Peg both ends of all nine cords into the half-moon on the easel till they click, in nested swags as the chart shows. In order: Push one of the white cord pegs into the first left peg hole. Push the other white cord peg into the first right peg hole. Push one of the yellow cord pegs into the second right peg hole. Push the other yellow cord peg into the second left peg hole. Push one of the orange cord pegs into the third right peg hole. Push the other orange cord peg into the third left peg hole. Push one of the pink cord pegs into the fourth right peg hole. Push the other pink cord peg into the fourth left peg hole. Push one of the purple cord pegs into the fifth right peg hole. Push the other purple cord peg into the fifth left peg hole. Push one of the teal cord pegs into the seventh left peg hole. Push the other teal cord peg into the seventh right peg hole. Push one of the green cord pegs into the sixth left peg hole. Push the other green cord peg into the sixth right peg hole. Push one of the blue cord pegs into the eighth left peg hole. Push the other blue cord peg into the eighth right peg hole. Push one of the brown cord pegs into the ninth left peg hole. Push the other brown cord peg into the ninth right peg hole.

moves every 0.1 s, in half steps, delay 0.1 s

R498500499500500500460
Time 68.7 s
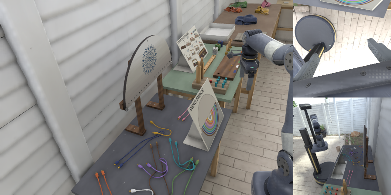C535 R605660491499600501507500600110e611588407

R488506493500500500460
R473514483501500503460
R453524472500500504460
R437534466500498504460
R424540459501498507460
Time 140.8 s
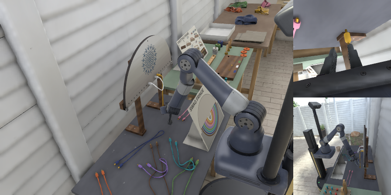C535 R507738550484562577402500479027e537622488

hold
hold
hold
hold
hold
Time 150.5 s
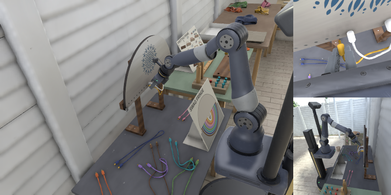C535 R487678530447579531550500587014e573588463

R500500500
hold
R498498501
R495498504
R493500503
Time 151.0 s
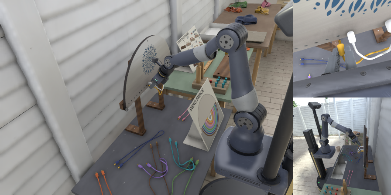C535 R487678530447579531550500587014e573588463

R491500505
R493498503
R495498504
R495500504
R495500504
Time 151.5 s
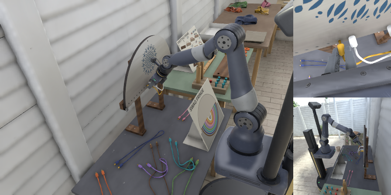C535 R484678531447579531550500587014e571589465

R494498502
R493498503
R491498505
R489498506
R488498507
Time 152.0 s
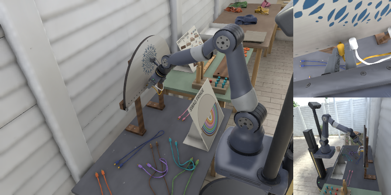C535 R483678531447579530550500587014e570590465

R485500510
R482500509
R480500511
R479500512
hold
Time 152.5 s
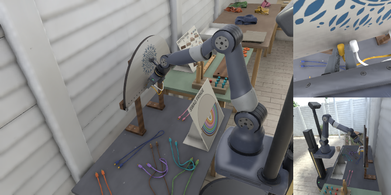C535 R482678532448580530550500587014e569590466

R488498507
R494498505
R497498503
R500498500
R502498499
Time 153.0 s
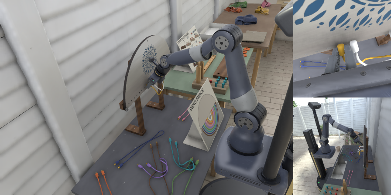C535 R482678532447579530550500587014e569590466

hold
hold
hold
R502498499501500502510
R503498500501500502505
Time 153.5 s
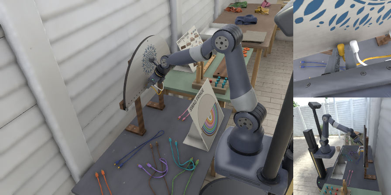C535 R482678532447579531550500587014e569590466

hold
hold
R502498499
R505494496
R509486492
R515476483
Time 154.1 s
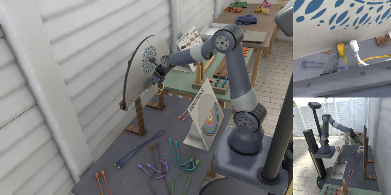C535 R483678532446578531550500587019e570590465

R516472469500500500513
R501482443
R482496417
R466514407
R459528410
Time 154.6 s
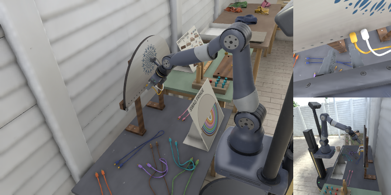C535 R483673520446578531550500587032e575587458

R451540419499502498500
R447548424497504497500
R445554429496506498500
R445556434497506500500
R443558435497506497500
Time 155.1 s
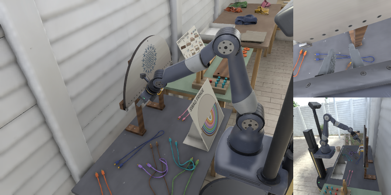C535 R468685497449580532553500585032e564590455

R443558435497506497500
R443560435496506498500
R443558438496508498500
R443560438497508497500
R443558438497506497500
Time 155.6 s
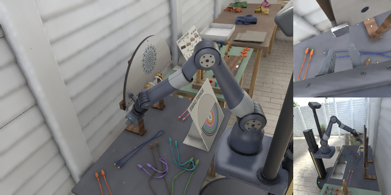C535 R452702480453582533558500581032e544600450

R443558438496506498500
R444558440496508498500
R444560440497508497500
R444560440497506497500
R442560441497506497500
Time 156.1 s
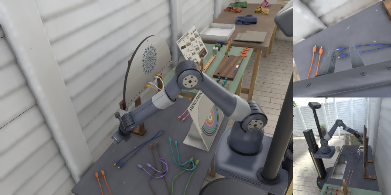C535 R435719462459584534564500577032e526616442

R441560439497506497500
R444564443499504498500
R446564449497504500500
R453564461
R464558475
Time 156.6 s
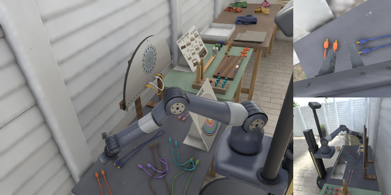C535 R419737447463586534568500574032e512640433

R478546489
R490530500
R497514503
hold
hold
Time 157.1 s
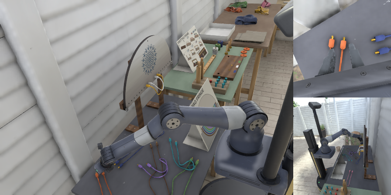C535 R413748443463586534568500573032e508655432

hold
hold
hold
R503496503
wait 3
R500510503500502500495
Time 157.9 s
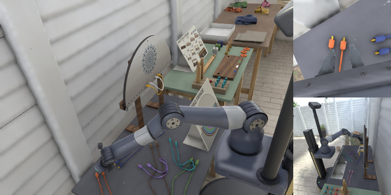C535 R413748444463586534568500574032e508654432

R498524507500506500500
R496534511500508500500
R493536511500508500500
R495532509
R497524505
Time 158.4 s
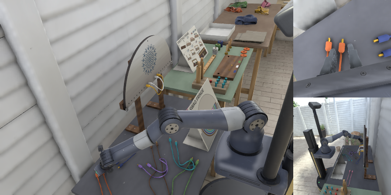C535 R411755446465587536572500570027e506663432

R498514504
R501506502
hold
R502498499
hold
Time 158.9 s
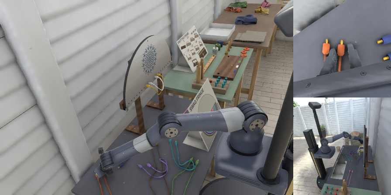C535 R411759447465587536572500570027e506668433

R503498500500500500473
hold
R501498502
hold
hold
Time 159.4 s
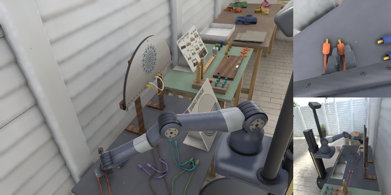C535 R410759446465587536572500570013e506668432

hold
R503490500
R503476500
R503454500
R503434500
R503434500
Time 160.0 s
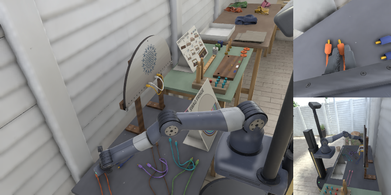C535 R411754446465587536572500570013e506664433

R501454502
R501476502
hold
hold
hold
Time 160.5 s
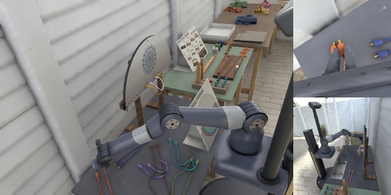C535 R411744446465587536572500570013e507656433

R516488510
R533476522
R549460535
R562454542
R570448549
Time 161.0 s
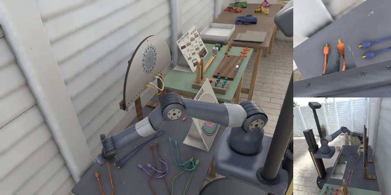C535 R418738452465586536572500570013e510645435

R575446552
R578446555
R578446553
R578446553496498495500
R577446554492498491500
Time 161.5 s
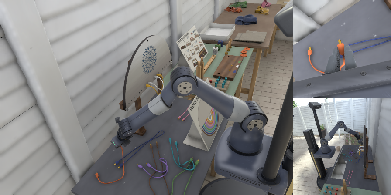C535 R439724466465587536571500570013e522620443

R577446554490496488500
R577446554489496486500
R573446556487496484500
R573446559486494486500
R572446558487494487500
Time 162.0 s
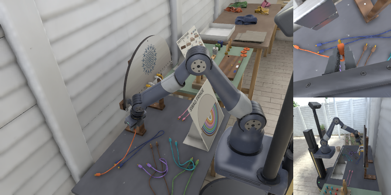C535 R459709481474593525568500573013e539604452

R570446559490494488500
R569446560491494489500
R567446561492494491500
R565446565495494491500
R562448568497494493500
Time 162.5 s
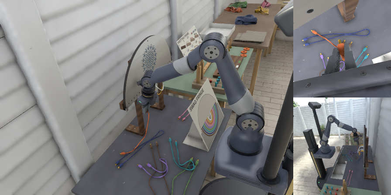C535 R478695497482597515564500577013e554595459

R557450575499494498500
R551452580501494502500
R547456588503492503500
R541464590505492506500
R544472593508494509500
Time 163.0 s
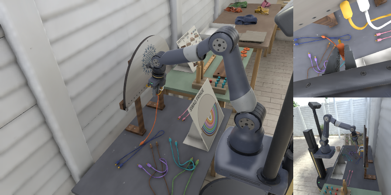C535 R493682519481597513558501581013e565591464

R547476591509494511500
R551480590510494512500
R551482590510494512500
R551486592510496515500
R545490592510496515500
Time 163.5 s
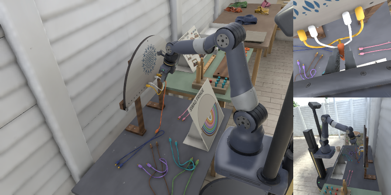C535 R506676544469593520553500585013e573590470

R528496586508496514500
R509502575507496512500
R492508550506496508500
R483508527505498506500
R483504511
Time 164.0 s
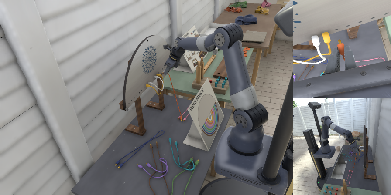C535 R510677563458588524550500587013e574594480

R488502504
R496500501501500502500
R500500500
hold
hold
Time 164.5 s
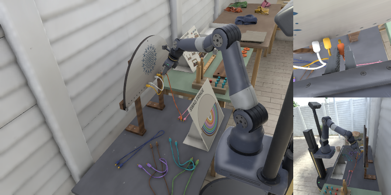C535 R508677565457587525550500587013e573595482

hold
hold
R500500497
hold
hold
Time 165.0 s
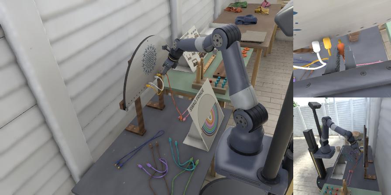C535 R508678564457587525550500587013e573595482

R502498499
hold
hold
hold
hold
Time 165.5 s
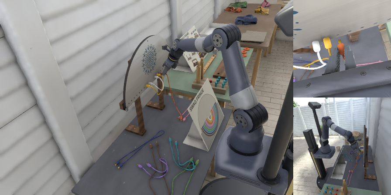C535 R508678564457587525550500587013e573595482

hold
R497498500
R493498503
R491498505
R493498503
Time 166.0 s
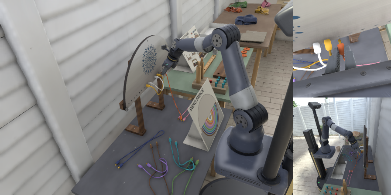C535 R507677565457587525550500587013e572595482

R494498502
R494498502
R494500502
R494498502
R494498502
